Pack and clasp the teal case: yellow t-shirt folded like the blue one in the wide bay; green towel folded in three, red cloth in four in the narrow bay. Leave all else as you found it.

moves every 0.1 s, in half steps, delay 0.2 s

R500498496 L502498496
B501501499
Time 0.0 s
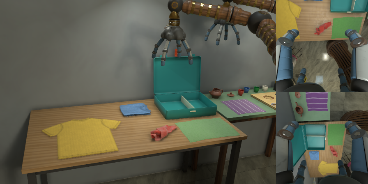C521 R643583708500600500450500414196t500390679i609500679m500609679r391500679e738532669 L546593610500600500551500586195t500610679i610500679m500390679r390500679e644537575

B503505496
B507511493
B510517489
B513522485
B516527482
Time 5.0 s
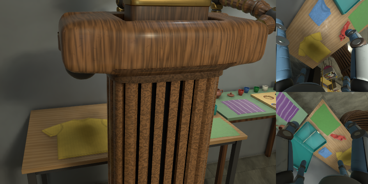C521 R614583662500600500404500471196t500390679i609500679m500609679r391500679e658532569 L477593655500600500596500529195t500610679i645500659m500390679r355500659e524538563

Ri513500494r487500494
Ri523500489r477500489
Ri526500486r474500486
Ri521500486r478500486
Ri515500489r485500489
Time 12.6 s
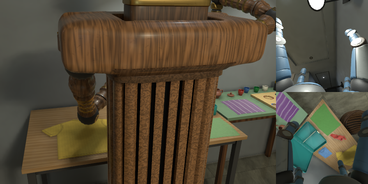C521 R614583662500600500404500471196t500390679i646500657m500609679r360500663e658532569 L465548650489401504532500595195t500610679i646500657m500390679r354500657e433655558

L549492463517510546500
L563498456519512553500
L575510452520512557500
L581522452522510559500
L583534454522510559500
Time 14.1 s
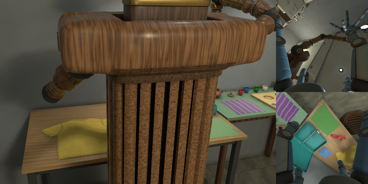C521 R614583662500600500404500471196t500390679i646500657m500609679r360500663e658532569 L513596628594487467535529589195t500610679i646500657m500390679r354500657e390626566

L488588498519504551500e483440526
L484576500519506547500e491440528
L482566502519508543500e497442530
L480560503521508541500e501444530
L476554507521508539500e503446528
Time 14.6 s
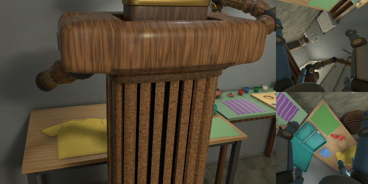C521 R614583662500600500404500471196t500390679i646500657m500609679r360500663e658532569 L510623628587535466524530592195t500610679i646500657m500390679r354500657e385611571

L472546511519508537500e505446526
L468542513517508534500e509450526
L468536515517508532500e511452524
L466530517517506532500e511454522
L463524519517506532500e510456518
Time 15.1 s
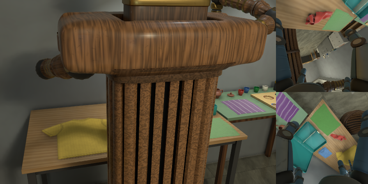C521 R614583662500600500404500471196t500390679i646500657m500609679r360500663e658532569 L502639632567568468523522595195t500610679i646500657m500390679r354500657e385598577

L459522521517506530500
L461518523517504528500
L461512523515504526500
L461508521513504524500e514470514
L463504521513504524500
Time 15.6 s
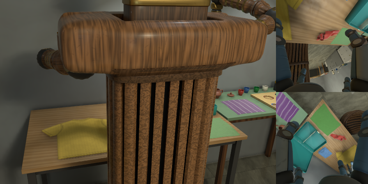C521 R614583662500600500404500471196t500390679i646500657m500609679r360500663e658532569 L491646639543588477522514597195t500610679i646500657m500390679r354500657e386586581

L463504521513504522500
L465500521513502520500
L467498521512502518500
L469494519512502518500e514482510
L472494517510502516500e512484508
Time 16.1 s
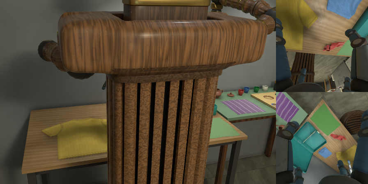C521 R614583662500600500404500471196t500390679i646500657m500609679r360500663e658532569 L480648646523597487523507597195t500610679i646500657m500390679r354500657e388577583

L474494517510502514500e514478510
L478492515510502514500e510482506
L480492511508502512500
L482492510506500510500
L482494510506500510500
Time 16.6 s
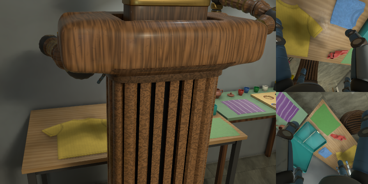C521 R614583662500600500404500471196t500390679i646500657m500609679r360500663e658532569 L473647651508600495524503597195t500610679i646500657m500390679r354500657e389572584

L486494508506500508500
L488494506504500506500
L492494502502502504500
L494496500502502502500
hold
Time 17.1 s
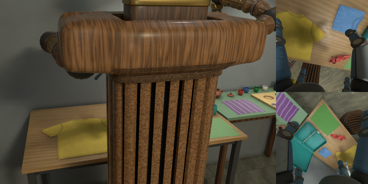C521 R614583662500600500404500471196t500390679i646500657m500609679r360500663e658532569 L468646654501600499524501597195t500610679i646500657m500390679r354500657e390569585

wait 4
L498498496
L498496494
hold
hold
hold
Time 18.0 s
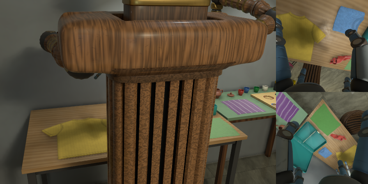C521 R614583662500600500404500471196t500390679i646500657m500609679r360500663e658532569 L468645654500600500525500597195t500610679i646500657m500390679r354500657e390568585

R492502492500498500500t500505500m500495500 L500502498t500495500m500505500
R484506486500496500500t500511500m500490500 L500504498t500489500m500511500
R480510483500494500500t500512500m500489500 L498506496t500488500m500512500
R479510479500494500500t500509500m500489500 L498508496t500491500m500511500
R475512477500494500500t500506500m500489500 L498510496t500494500m500511500
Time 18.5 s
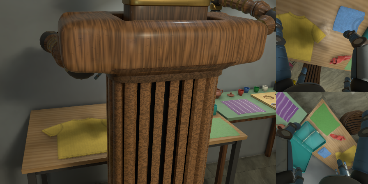C521 R612585660500600500405500468180t500401679i646500657m500600679r360500663e659533568 L468646654500600500525500597179t500599679i646500657m500401679r354500657e390569585

R471516475500492500500t500505500m500489500 L498510496t500495500m500511500
R467520473500490500500t500505500m500489500 L498510498t500495500m500511500
R463522469500488500500t500507500m500489500 L498512498t500493500m500511500
R459524467500488500500t500508500m500489500 L498514496t500492500m500511500
R457526465500488502500t500508500m500489500 L498516496t500492500m500511500
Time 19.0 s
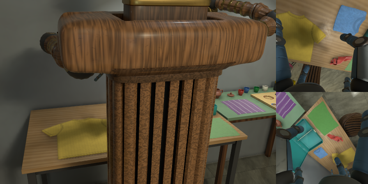C521 R604590653501600500408501460153t500410679i646500657m500583679r360500663e660535567 L468650654500600500525500597153t500590679i646500657m500417679r354500657e390571585

R455530463500486502500t500508500m500489500 L500518496t500492500m500512500
R451532463500484500500t500508500m500489500 L500520496t500492500m500512500
R449534461500484500500t500508500m500488500e500524516 L500520496t500492500m500512500
R445536459500484502500t500508500m500488500 L498520498t500492500m500512500
R445536459500484502500t500508500m500488500 L498520498t500492500m500512500
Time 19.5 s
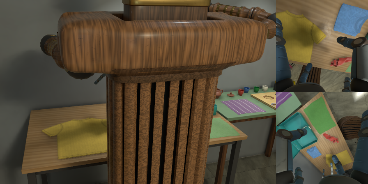C521 R591600644501600500415501448124t500424679i646500657m500567679r360500663e661539567 L468655654500600500525500597122t500576679i646500657m500434679r354500657e390574585

R447536461498484500500t500510500m500487500 L498520496t500490500m500512500
R447538461498484500500t500511500m500487500 L498522496t500489500m500513500
R447538461500484502500t500512500m500487500 L498522498t500488500m500513500
R447538461500484502500t500512500m500487500 L500520498t500488500m500513500
R447538463500482500500t500513500m500487500 L500520496t500487500m500513500
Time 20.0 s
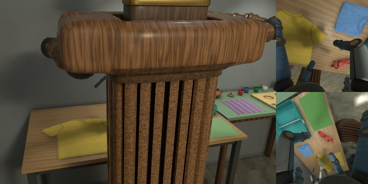C521 R575612632500600500425500434085t500441679i646500657m500546679r360500663e661543571 L468662654500600500525500597084t500559679i646500657m500455679r354500657e391577585

R447538463500482500500t500513499m500494499 L498520496t500487500m500506500
R445540465500484502500t500513499m500494499e485530540 L498520496t500487500m500506500
R447540465500484502500t500513500e481530542 L498520496t500487500
R449540465500484500500t500508500m500499500e479526543 L500522496t500497499i499500501m500506498r501500501
R447540465500484500500t500505498i497500502m500488496r495500496 L500522496t500489495i495500505m500517492r505500505
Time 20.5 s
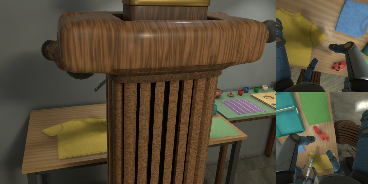C521 R562622624500600500436500424056t500460679i646500657m500535679r360500663e657549580 L468668654500600500525500597056t500540679i646500657m500465679r354500657e391580585

R447540467500484500500t500502500i499500500m500499500r494500495 L498520498t500496500i500500501m500499500r500500501
R447540469500484502500t500504499i500500501m500495498 L498520498t500493498i498500502m500506497r502500502
R447542469500484502500t500511496i497500503m500488494r501500500 L498520496t500490497i496500503m500511495r504500503
R447542469500484500500t500501501i502500499m500503502r499500498 L498520496t500502501i501500499m500495502r499500498
R447542469500482500500t500502500i499500501m500498500r500500499 L498522498t500504503i503500497r497500497
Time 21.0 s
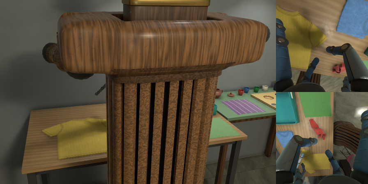C521 R548634615500600500448500414039t500469677i644500659m500527676r356500659e649555593 L468674654500600500525500597034t500530676i643500660m500476674r357500660e392584585

R447542471500482500500t500495503i502500498m500510504r497500497 L500522498m500487505
R447542471500484500500i501500499m500506502r498500499 L500520496
R447542471500484502500 L498520496m500498501
R449542471500484502500 L498520496
R449544473502484500500 L500520496
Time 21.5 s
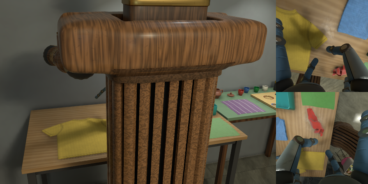C521 R532648607500600500464500407047t500467679i646500658m500533679r354500657e636562607 L468681654500600500525500597048t500534679i646500658m500466679r354500657e393587585

R447544475502484500500 L500520496
R447544477500484500500 L498522498
R447544477500484502500e441544536 L498522498
R447544477500484502500e443548532 L498520496
R449544477500484500500 L500520496
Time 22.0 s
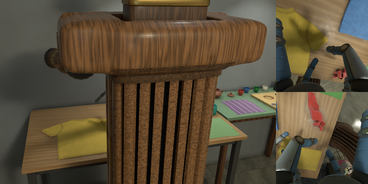C521 R518661600500600500479500402048t500466679i646500657m500533679r354500658e620572620 L468688653500600500525500597048t500534679i646500657m500466679r354500657e394590585

R449544479502484500500 L500520496
R447544479502484502500 L498520496
R447546479500484502500 L498520496
R447546481500484500500 L500520498
R447546481500484500500 L500520498
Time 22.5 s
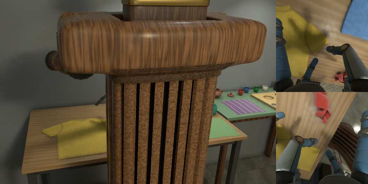C521 R504674595500600500495500400048t500466679i646500657m500533679r354500658e601583627 L468694653500600500525500597048t500534679i646500657m500466679r354500657e395594584

R449548481500486502500 L498522496
R449548481502486502500 L500522496
R451548481502486500500 L500520498
R450548483500486500500 L498518498
R452548483500486502500 L498518498
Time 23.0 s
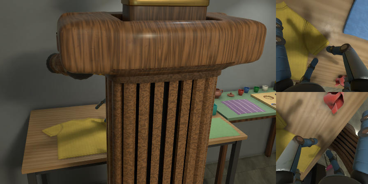C521 R491687590501600500508500400048t500466679i646500657m500533679r354500658e583593631 L468699653500600500525500597048t500534679i646500657m500466679r354500657e396597584

R456544485500488502500 L500518496
R460540485502488502500 L502518496
R464538487502490502500 L500516496
R468534487500490500500 L500512498
R470530489500490500500 L500510498
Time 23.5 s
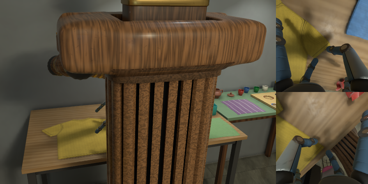C521 R479699587500600500520500402048t500466679i646500657m500533679r354500658e568601630 L468705653500600500525500597048t500534679i646500657m500466679r354500657e398600584

R472528491500492502500 L500510498
R476524491500494502500 L500510498
R482520492500494500500 L500508498
R484516492502496500500 L500506496
R488514494502496502500 L500504496
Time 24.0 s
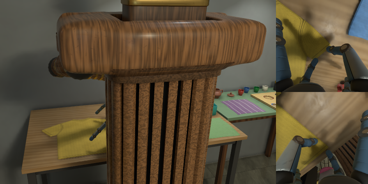C521 R472707584501600500527500404048t500466679i646500657m500533679r354500658e560606629 L468708653500600500525500597048t500534679i646500657m500466679r354500657e398602584

R492508496
hold
hold
hold
hold
R502498498
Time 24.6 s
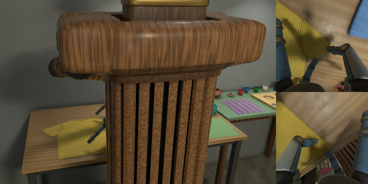C521 R470709584500600500529500404048t500466679i646500657m500533679r354500658e558607629 L468709653500600500525500597048t500534679i646500657m500466679r354500657e398602584

L502498500
R502498496
hold
R500498498
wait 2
R500502498 L500502498
R500508498 L500506496e508518498
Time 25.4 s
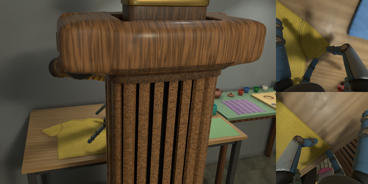C521 R470709584500600500529501404048t500466679i646500657m500533679r354500658e558607629 L468709653500600500525500597048t500534679i646500657m500466679r354500657e399602584

R500512498 L500512496e506518496
R498514498 L500514496
R498514500 L500512496
R498514500 L500514496
R498514498 L500514496
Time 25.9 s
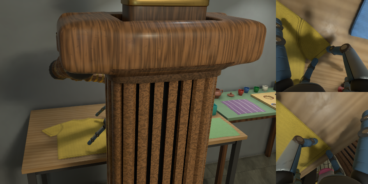C521 R470712584500600500529500404048t500466679i646500657m500533679r354500658e557609628 L468712652500600500525500597048t500534679i646500657m500466679r354500657e399605583

R500514498 L500512496
R500510500500500500500 L500510496
R500508500 L500508496
hold
hold
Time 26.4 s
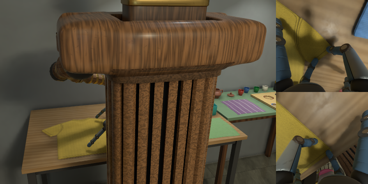C521 R469715584500600500529500404047t500467679i646500657m500533678r354500658e557610627 L468715652500600500525500597047t500533679i646500657m500467679r354500657e400606583

R500506500 L500506498
Rm500501501 Lm500499500
Rt500498501
Lm500498501
Lt500501500
Rm499502501
Lt500502501
Rt500497501m499502502
hold
Lm499498502
hold
Rt500504501m500496501 L498504498t500496501m500503501
R500504504m500496500 L500502498m500504500
R500502506t500505500m500495500 Lt500495500m500505500
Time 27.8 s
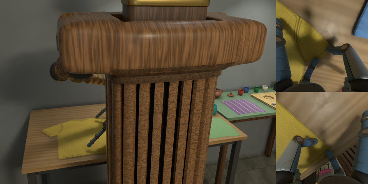C521 R469715584500600500529500404045t500467679i646500657m500532679r354500658e557610627 L468715652500600500525500597046t500533679i646500657m500467679r354500657e400606583

R500504504t500506500m500495500 Lt500494500m500505500
R500504504t500505500m500495500 Lt500495500m500505500
R500502504t500505500m500496500 Lt500495500m500505500
R500502504t500505500m500496500 Lt500495500m500505500
R500502504t500505500m500496500 Lt500495500m500505500
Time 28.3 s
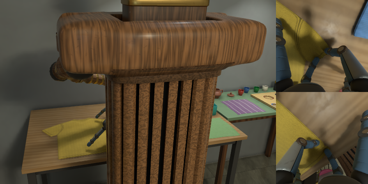C521 R469715585500600500529500404029t500476679i646500657m500524678r354500658e557610627 L468715652500600500525500597030t500524679i646500657m500475679r354500657e400606583

R500502504t500505500m500496500 Lt500495500m500505500
R500502504t500505500m500496500 Lt500496500m500505500
R500502504t500504500m500496500 Lt500496500m500505500
R500502504t500504500m500496500 Lt500496500m500505500
R500502504t500504500m500496500 Lt500496500m500505500
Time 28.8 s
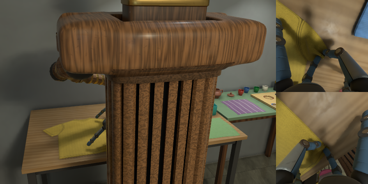C521 R468715587500600500529500404015t500484679i646500657m500518678r354500658e557609628 L468715652500600500525500597015t500516678i646500657m500482679r354500657e400606583

R500502504t500504500m500496500 Lt500496500m500505500
R500502504t500504500m500496500 Lt500496500m500505500
R500502504t500504500m500496500 Lt500496500m500505500
R500502504t500504500m500496500 L500502498t500496500m500505500
Rt500505500m499500500 Lt500495500m499500500
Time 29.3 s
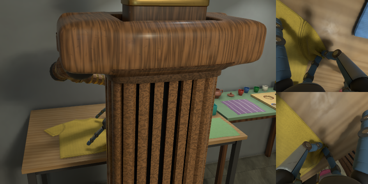C521 R468715588500600500529500404005t500489679i646500657m500514679r354500658e557609628 L468715652500600500525500597003t500510679i646500657m500488679r354500657e400606583

Rt500506497i499500501m500491496 Lt500494499
Rt500517489i494500505m500475484r504500504 Lt500493496i499500501m500511494r501500501
Rt500526480i493500506m500461471r507500506 Lt500484488i494500505m500528483r506500506
Rt500529478i492500506m500458467r508500506 Lt500475481i492500506m500541470r508500506
Rt500528479i492500506r508500506 Lt500471478i492500506m500543466r508500506
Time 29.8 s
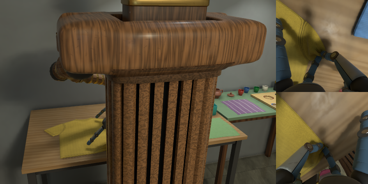C521 R468715589500600500529500404002t500492679i642500661m500513679r357500661e557609628 L468715652500600500525500597000t500508679i644500659m500488679r355500659e400606583

Ri492500506r508500506 Li492500506r508500506
Ri492500505r508500505 Lt500471479i492500506r508500506
Ri492500505r508500505 Li492500505r508500505
Ri492500505r508500505 Li492500505r508500505
R500498500i492500505r508500505 L498492498i492500505r508500505
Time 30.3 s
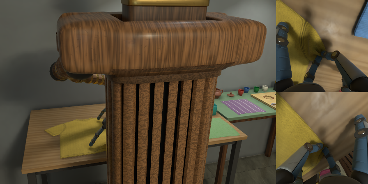C521 R468715589500600500529500404001t500492679i628500670m500513679r371500670e557609628 L468715652500600500525500597000t500508679i630500669m500489679r370500670e400606583

R500486498i491500505r509500505 L498474498500498500500i492500505r508500505
R498478498 L496460498500496500500i491500505r509500505
R496478496i495500502r504500502 L492456496500496500500i492500504
R496480494i496500501r504500501 L486460494500494500500i494500503
R494482496i497500501r503500501 L484462494500492500500r503500501
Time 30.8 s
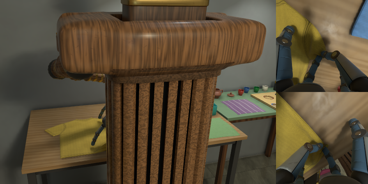C521 R467711589500600500529500404001t500492679i618500676m500513679r381500676e557607628 L467707652500600500522500598000t500508679i618500676m500489679r381500676e397602583

R492482496r503500501 L482464492500492500500r503500501
R490482496 L478466493500490500500i499500500
R488484496 L476468491500488500500
R488486496 L474468489498486500500
R488486494 L470470489498486500500
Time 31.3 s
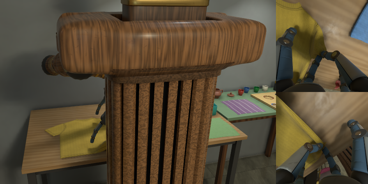C521 R465707588500600500529500404001t500492679i616500677m500513679r384500677e555605629 L462699650500600501513499599000t500508679i615500677m501489679r384500677e390597580

R486486494 L468472489500484500500
R484486494 L464476489500482500500
R484488494 L462478487500482500500
R484490494 L462480487500482500500
R482492492 L460482487498480500500
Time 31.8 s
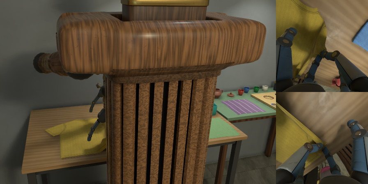C521 R460703587500600500529500404001t500492679i616500677m500513679r384500677e551604629 L451691647500600501496499600000t500508679i615500677m501489679r384500677e381594575

R482492492 L458486487498480502500
R482494492 L458488485500480502500
R482496494 L458490485500478500500
R482496494 L458494485500478500500
R482496494 L456496485500478500500
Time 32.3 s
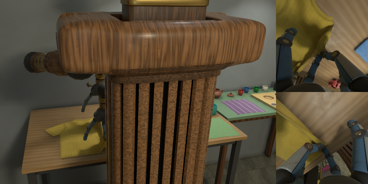C521 R455702585500600500529500404001t500492679i616500677m500513679r384500677e545604628 L440688644500600500477500597000t500508679i615500677m501489679r384500677e372592568

R482498492 L456500487498478500500
R486500494 L468500489498484500500e486512482
L486500494
hold
L504498500500500502500
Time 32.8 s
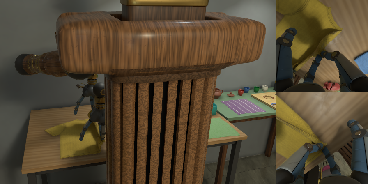C521 R451702584500600500529500404001t500492679i616500677m500513679r384500677e541604627 L431688641501600500462501593000t500508679i615500677m501489679r384500677e366593562

hold
hold
R500498498
hold
L502498498
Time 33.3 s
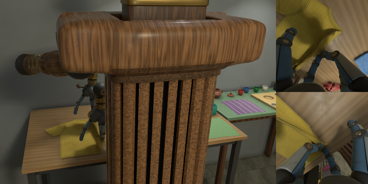C521 R451702584500600500529500404001t500492679i616500677m500513679r384500677e541604627 L431688641500600500462500593000t500508679i615500677m501489679r384500677e366593562

hold
Li497500501
Li494500502
Li483500506
Li483500506
Li482500505
Li482500504
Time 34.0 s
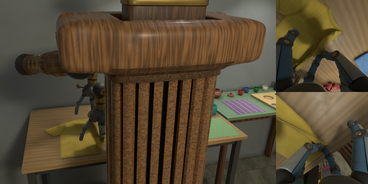C521 R451701584500600500529500404001t500492679i616500677m500513679r384500677e541604627 L431688641500600500462500593000t500508679i602500682m501489679r384500677e366593562

Li482500503
Li482500502
Li482500501
Li482500500
Li482500500
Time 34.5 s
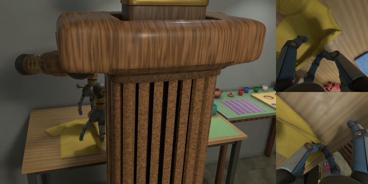C521 R451701584500600500529500404001t500492679i616500677m500513679r384500677e541604627 L431688641500600500462500593000t500508679i575500686m501489679r384500677e366593562

Li484500499
Li488500498
Li492500498
Li494500498
Li495500498
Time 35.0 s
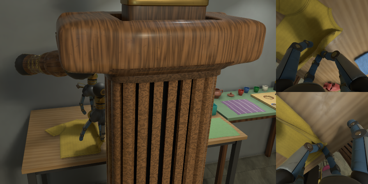C521 R451701584500600500529500404001t500492679i616500677m500513679r384500677e541604627 L431688641500600500462500593000t500508679i552500684m501489679r384500677e366593562

L504498498i495500498
Li496500497
Li496500497
Li496500497
L502498500i497500498
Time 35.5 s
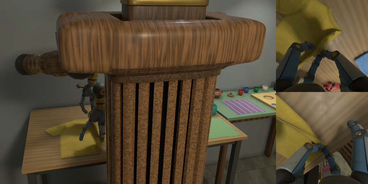C521 R451701584500600500529500404001t500492679i616500677m500513679r384500677e541604627 L431688641500600500462500593000t500509680i544500680m501490679r384500677e366593562

Lm499541466
Rr503500501
Rr506500502
Rr517500506
Rr517500506
Rr518500505
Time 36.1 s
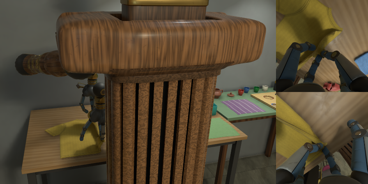C521 R451701584500600500529500404001t500492679i616500677m500513679r391500679e541604627 L431688641500600500462500593000t500509679i543500679m501490679r384500677e367593563

Rr518500504
Rr518500503
Rr518500502
Rr518500501
Rr518500500
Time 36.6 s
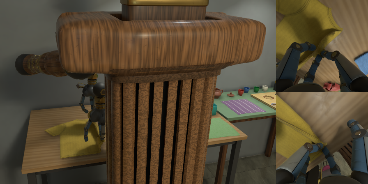C521 R451701584500600500529500404001t500492679i616500677m500513679r419500686e541604627 L431688641500600500462500593000t500508679i543500679m501490679r384500677e367593563

Rr518500500
Rr516500499
Rr512500498
Rr508500498
Rr506500498
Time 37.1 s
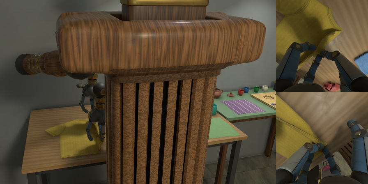C521 R451701584500600500529500404001t500492678i616500677m500513679r446500685e541604627 L431688641500600500462500593000t500508679i543500679m501490679r384500677e367593563

Rr505500498
R504500500r505500498
Rr504500497
Rr504500497
R502498498r504500497
